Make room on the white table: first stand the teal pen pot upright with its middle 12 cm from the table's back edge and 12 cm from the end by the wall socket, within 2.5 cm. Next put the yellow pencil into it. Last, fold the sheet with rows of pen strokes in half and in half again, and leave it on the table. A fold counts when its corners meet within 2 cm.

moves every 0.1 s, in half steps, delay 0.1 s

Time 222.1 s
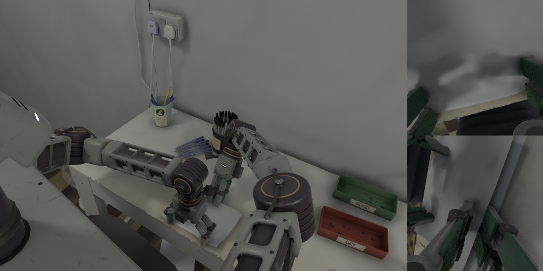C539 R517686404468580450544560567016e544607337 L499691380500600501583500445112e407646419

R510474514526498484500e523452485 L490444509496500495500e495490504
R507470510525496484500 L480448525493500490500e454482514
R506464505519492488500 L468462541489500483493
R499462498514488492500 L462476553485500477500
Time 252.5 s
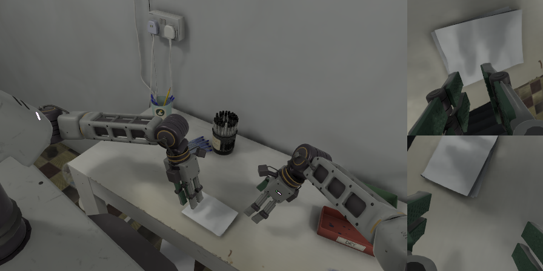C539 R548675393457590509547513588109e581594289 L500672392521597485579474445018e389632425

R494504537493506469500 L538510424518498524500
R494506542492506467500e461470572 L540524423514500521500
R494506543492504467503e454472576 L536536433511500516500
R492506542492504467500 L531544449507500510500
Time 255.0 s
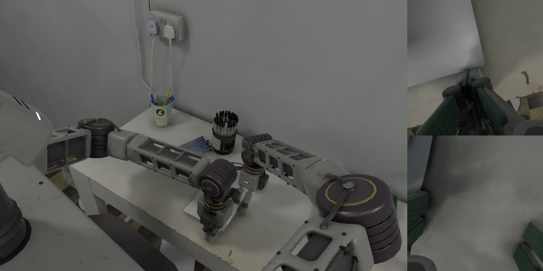C539 R545692409499600500555501583112e563590320 L516685373500600500583500445000e427637419

Le501508496
hold
hold
hold
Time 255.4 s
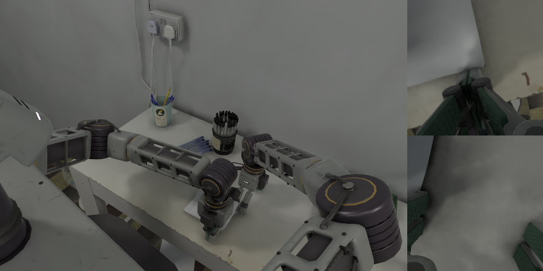C539 R545692409499600500555501583112e563590320 L516685374500600500583500445000e427638418

hold
L496498495
L493498492
L490496486
R499498498 L487490483
R499490498 L486476488
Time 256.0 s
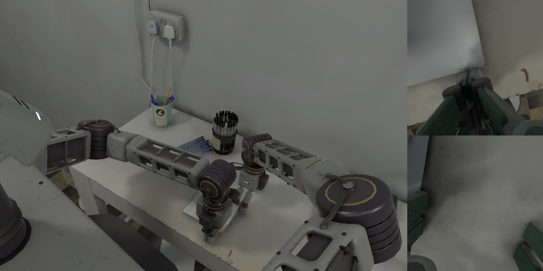C539 R545692409499600500555501583112e563590320 L515685372500600500583500445000e427638418

R499476498 L485460498
R500458500 L487452520
R499446498502500501500 L490454543
R500450487505498509500 L492466565
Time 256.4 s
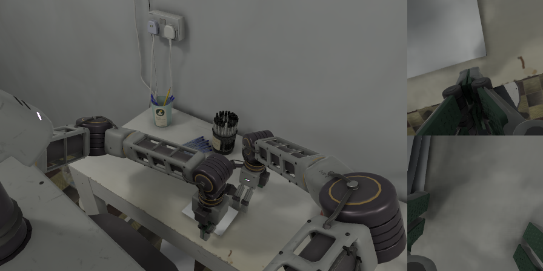C539 R545687410500600500555500583112e564587318 L512677373501600500583499445000e425635420

R505460475507498517500e529488458 L494476577501500502540
R508478462511498524500 L495486562501500502540
R509488452513496530500 L497490540500500500540
R509492447514496533500 L499494517502500499540
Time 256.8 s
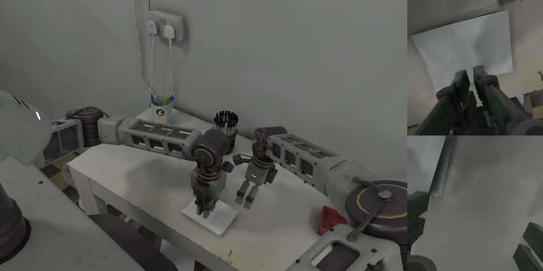C539 R546679405489599506554501584112e571584308 L511672387500600500583500445018e419631424

R509492447516498533500 L499496502502500499522
R508492450516498533500
R507492448514496533500
R507492448514496533500
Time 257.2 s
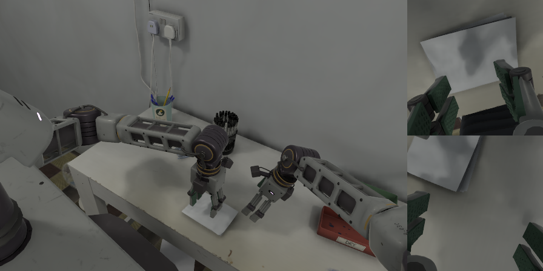C539 R549678394465592517552504586112e581591288 L511672390500600500583500445060e418630424

R508492450514496533500
R506490450514496531500
R508490450515496531500
R507490452515496531500
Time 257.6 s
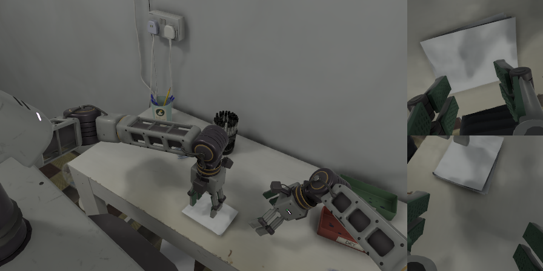C539 R551676382443578525548507588112e585600271 L511672390500600500583500445060e418630424

R506492457513496530500
R504492470508498521500
R501494481506500513500
R499496490
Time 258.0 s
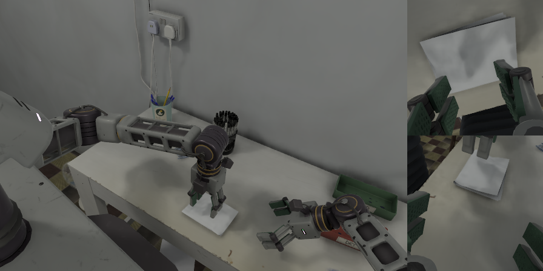C539 R553675373428562531544507589112e585607259 L511672390500600500583500445060e418630424

hold
hold
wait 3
R496496499 L496498501
hold
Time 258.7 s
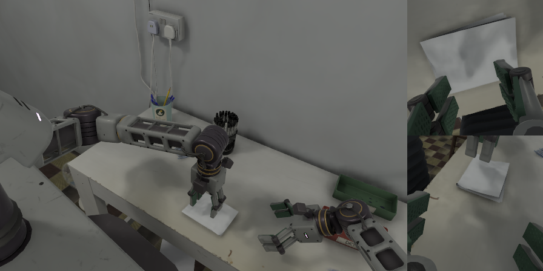C539 R554675372427560532544507589112e585608258 L511672390500600500583500445060e418630424

hold
hold
L508502514
L519508530500502500475
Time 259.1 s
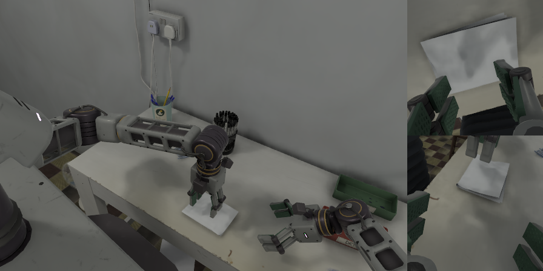C539 R553674372427560532544507589112e585608258 L511672390500600500583500444060e418630424

L529518541500504500500
L532530545
L522540531
L508544512499502498500
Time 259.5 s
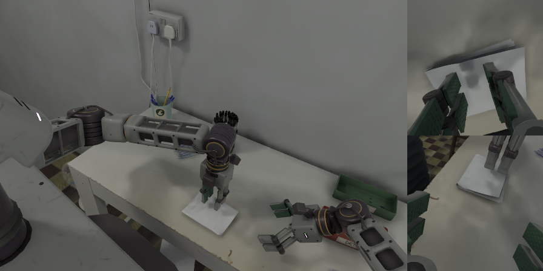C539 R554674372427560532544507589112e585608258 L518678399500600500582500443035e420630424

L501540502
L496532501
L496520499
L498510499
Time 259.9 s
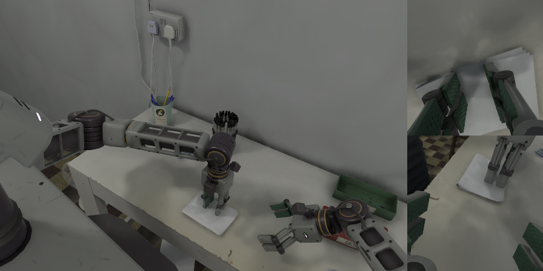C539 R553674372427560532544507589112e585608258 L518686400500600500582500442035e420633423

L498506499
hold
L498506499500500500500
hold
L498504499500500500504
L498494499
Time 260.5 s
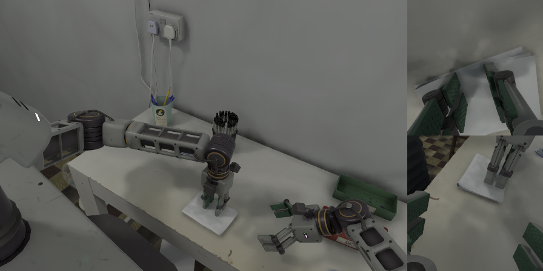C539 R553674372427560532544507589112e585608258 L518686400500600500582500442035e420633423

L498480499500500500505e504502499
Re501496510 L498456499
L498442499
L498448501
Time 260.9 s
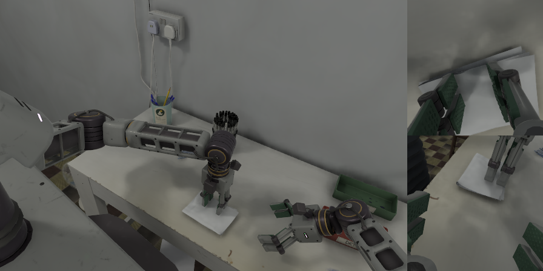C539 R554675372427560532544507589112e585607258 L518682400500600500582500442043e420633423

R496498499 L496466499
L498482499
hold
hold
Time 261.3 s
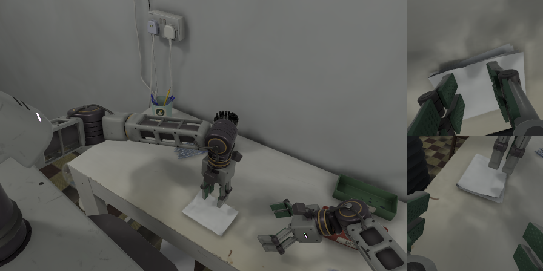C539 R553674372427560532544507589112e585607258 L518674400500600500582500442043e421629424

hold
L491502492500500500534
L484510482500500500540
L477518473500500500540
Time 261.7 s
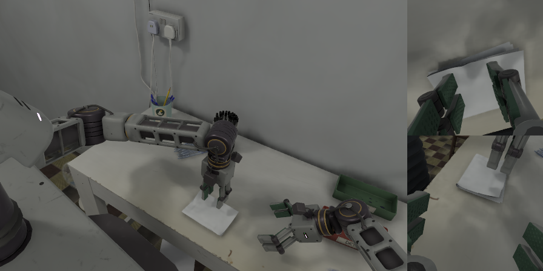C539 R553675372427560532544507589112e585607258 L517675399500600500582500442047e421630424

L472524469500498500540
L475532472500498500540
L483538478
L490542486
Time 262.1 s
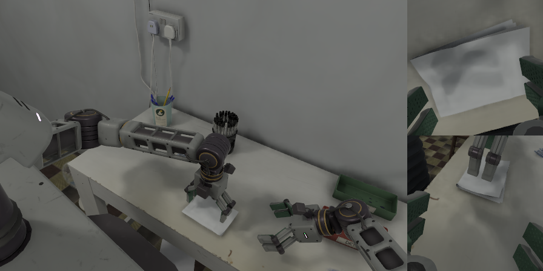C539 R553674372427560532544507589112e585607258 L513682393500600500582500443112e418633423

L494538495
L498528499
L498514501
L498504501
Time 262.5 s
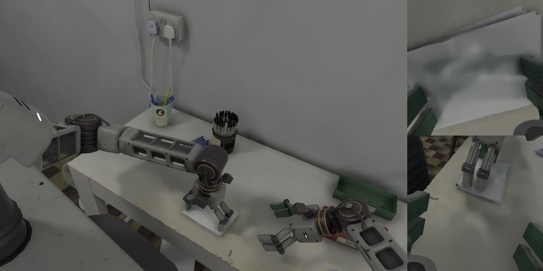C539 R553675372427560532544507589112e585607258 L512690392500600500582500443112e417636422

hold
hold
L498488501
L498476501
L498460499
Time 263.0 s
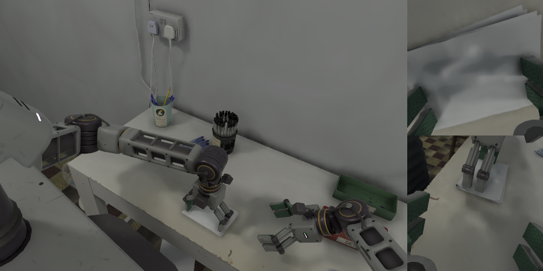C539 R553674372427560532544507589112e585607258 L512689392500600500582500443112e417636422

L496450499
L496454499
L498468501e504498501
L498484501
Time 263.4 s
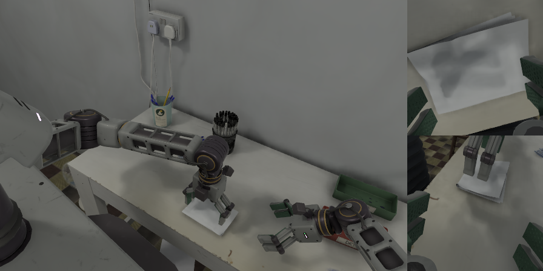C539 R553674372427560532544507589112e585607258 L512681392500600500582500443112e417633424

hold
hold
hold
L498496499500484500500
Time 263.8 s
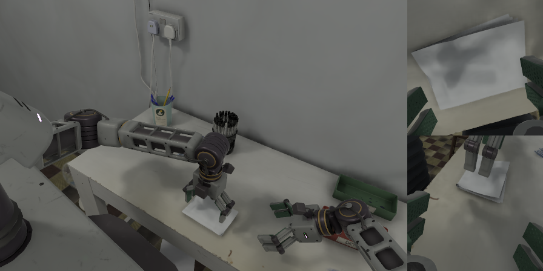C539 R553674372427560532544507589112e585607258 L512679392500600500582500443112e418633423

L498496499500462500500
L498498501500442500500
L498498501500428500500
L498498499500420500500
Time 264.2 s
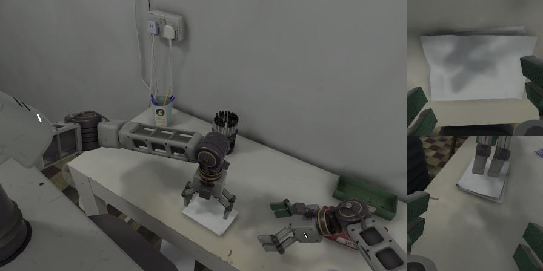C539 R553674372427560532544507589112e585607258 L512679392500600500597500474112e418634423

L498498499502418499500
L498498499502420499500e500524487
L498498499500420500500
L496498501500420500500
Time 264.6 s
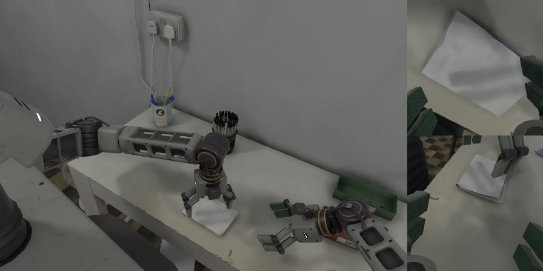C539 R553674372427560532544507589112e585607258 L512679391500600500594500535112e418639421

L498498501500422500500
L498498499502436499500e502496501
L499496498502454499500e502474514
L506498498503476497500e508468514
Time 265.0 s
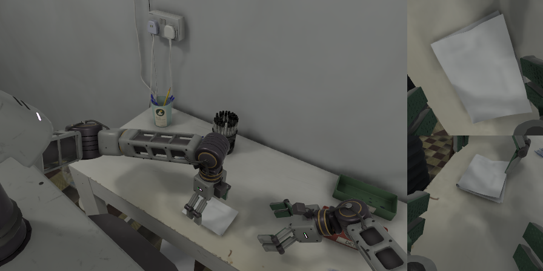C539 R553675372427560532544507589112e585607258 L512679392500600501562500578112e418641419

L517502493505494494500
L530504489510502493500
L537508485512504492500
L533514486510502491500
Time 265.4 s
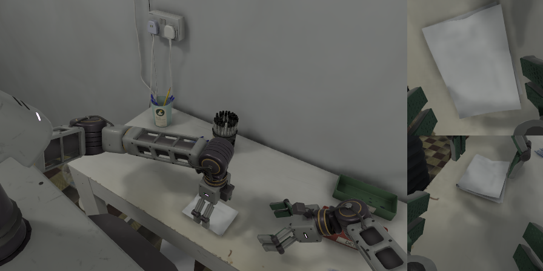C539 R553674372427560532544507589112e585607258 L518680390503600506558493581112e421637421

L524520491508502493500
L510522497
L500522500
L496518499499500498500
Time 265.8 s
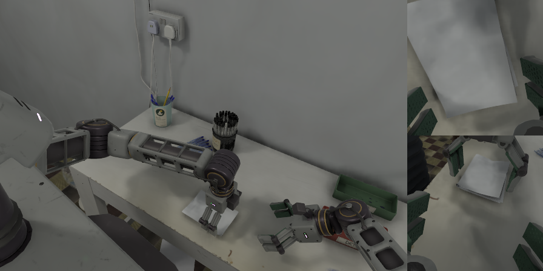C539 R553675372427560532544507589112e585607258 L522685388507599511558487580112e426638419

L496510499
L498502501
hold
hold
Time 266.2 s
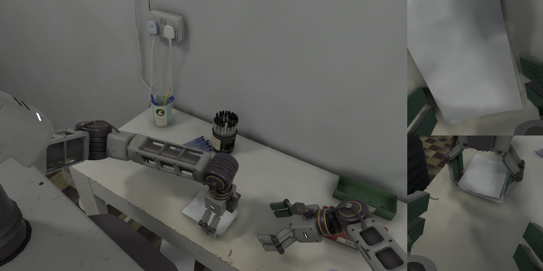C539 R553674372427560532544507589112e585607258 L522688388507599511558487580112e425639418

hold
L498496499500500500486
hold
hold
hold
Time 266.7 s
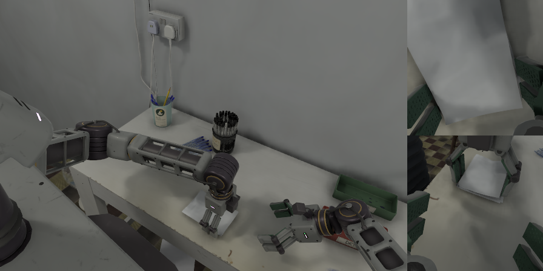C539 R553674372427560532544507589112e585607258 L522687388507599511558487580097e425639418

hold
L498498499496500501500
L498498499495500504500
L496498499493500504500
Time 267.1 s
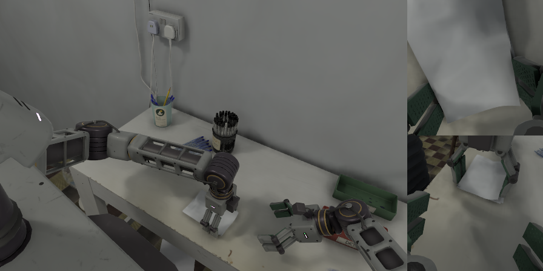C539 R553674372427560532544507589112e585607258 L522688388506599509558489580098e425639418

L496498501491500505492
L496498501493500504500
L498498499497500503500
hold
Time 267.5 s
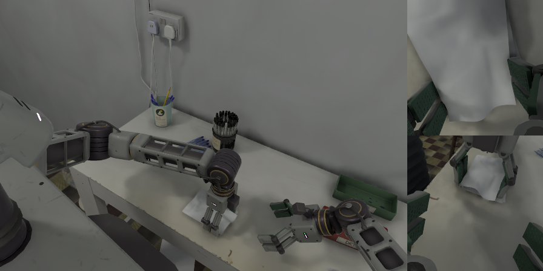C539 R553675372427560532544507589112e585607258 L522688388503600504559495581090e426639418

hold
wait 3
L498496499500500500490
L498494499
hold
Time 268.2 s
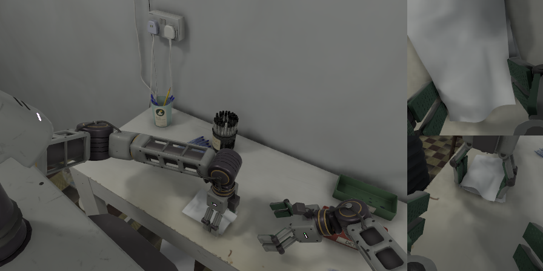C539 R553674372427560532544507589112e585607258 L522688388502600504559495581087e426639418

hold
L498496501500500500522
L498496501501500498500
L498496501503500497532
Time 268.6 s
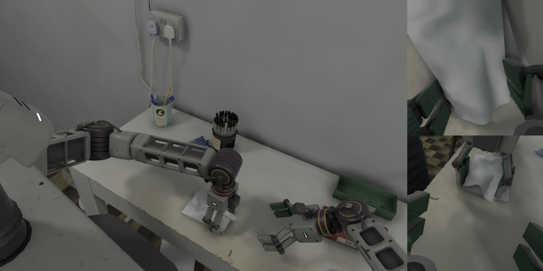C539 R553674372427560532544507589112e585607258 L522687388502600504559495581083e426639418

L496498501507500496500
L499498502508500493500
L499498502507500494500
L499496502505500496500
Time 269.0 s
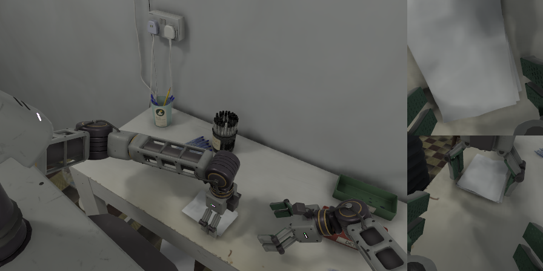C539 R553674372427560532544507589112e585607258 L522687388506599509558489581112e425639418

L498496501
hold
hold
L498494501498500501500
L499490502495500504500
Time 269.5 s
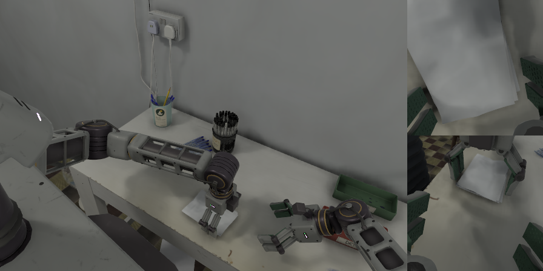C539 R553675372427560532544507589112e585607258 L523687389507599511558487580112e425639418

L501486504492500507500
L504482505490500507488
L504484505490500507500
L502492506491500505472
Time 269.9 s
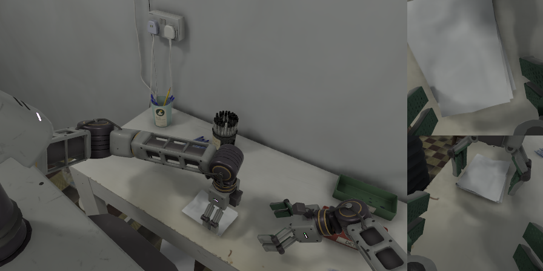C539 R553675372427560532544507589112e585607258 L523684390502600504559496581106e427638418

L501502504495500504500
L499510502
L498516501
L498516501
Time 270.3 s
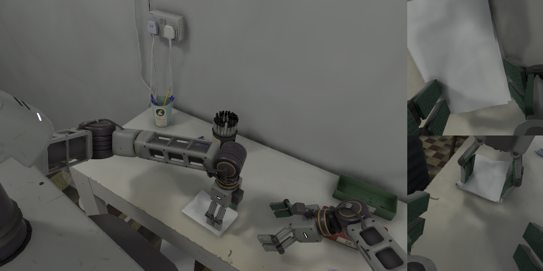C539 R553675372427560532544507589112e585607258 L524686391500600501559500581083e428638418

L498512501
L498508501
hold
hold
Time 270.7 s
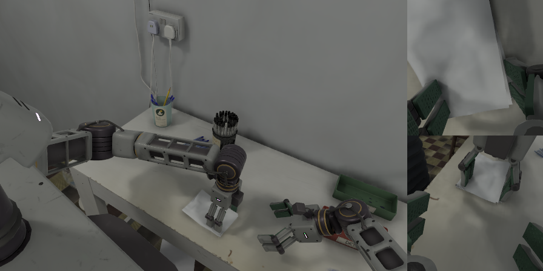C539 R553674372427560532544507589112e585607258 L524688391499600500559500581083e428638417

hold
L496502501
L499502502501500498492
L499500504
hold
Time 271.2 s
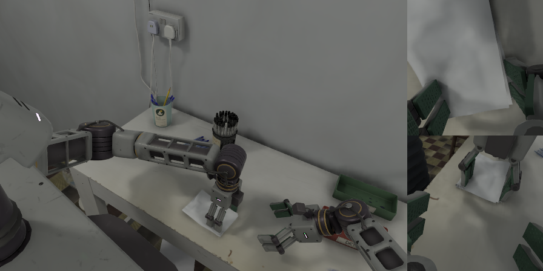C539 R553675372427560532544507589112e585607258 L524688391500600500559501581083e428638417

L497502505
hold
hold
hold
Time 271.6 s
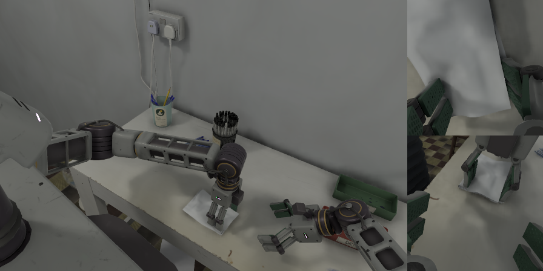C539 R553674372427560532544507589112e585607258 L525687391500600500559500581075e428638418

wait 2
L496496501502500499508
L496486501
L498472501
L498462499
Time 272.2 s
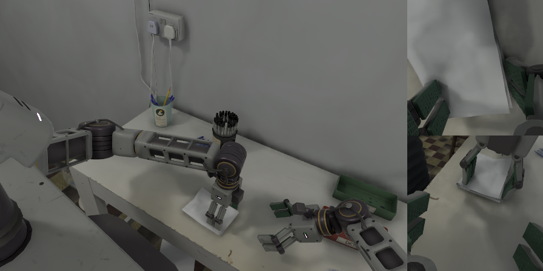C539 R553675372427560532544507589112e585607258 L525686392500600500559500581083e428638418

L498466499500500500500
L498478501
L498488501
hold
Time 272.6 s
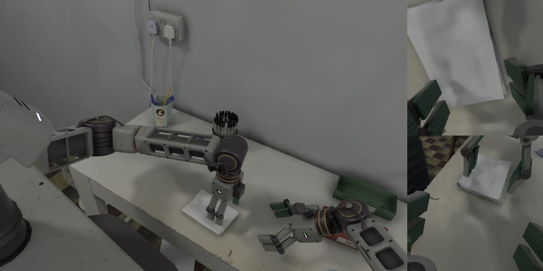C539 R553674372427560532544507589112e585607258 L525680391500600500559500581083e429635419

hold
hold
L494502495502500499529
L493506490503500497500
L494514485505500496500
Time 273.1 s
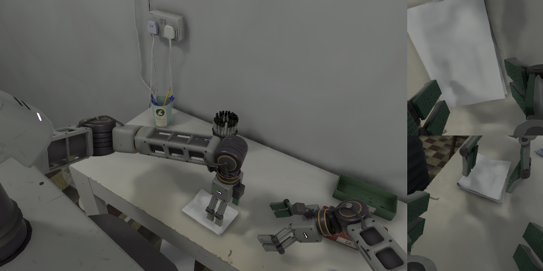C539 R553674372427560532544507589112e585607258 L524681391500600501559499581087e429635419

L492522486505500496500
L493526490503500497500
L496524495501500498500
L497516497
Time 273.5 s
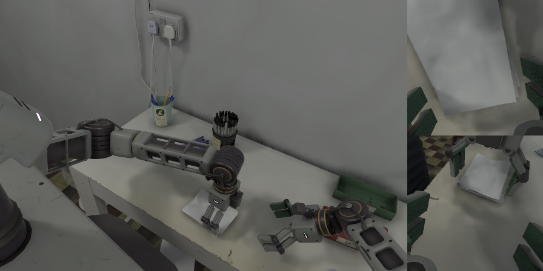C539 R553674372427560532544507589112e585607258 L523686388503600504559495581112e427638418

L498510499
hold
hold
hold
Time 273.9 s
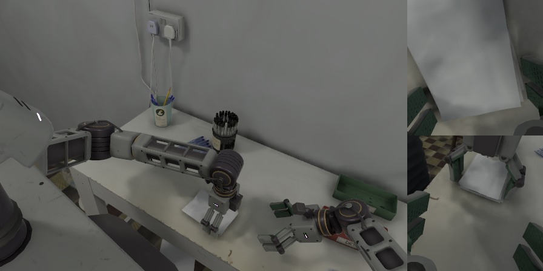C539 R553674372427560532544507589112e585607258 L523688388503600504559495581112e427639418

L498498499500500500486
hold
hold
hold
hold
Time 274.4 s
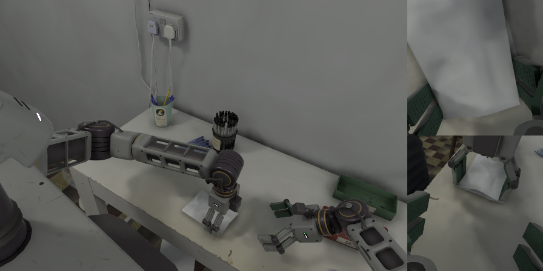C539 R553674372427560532544507589112e585607258 L523688388503600504559495581098e427639418

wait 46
L496496501
L496494501500500500492
L498494499
hold
L498496499
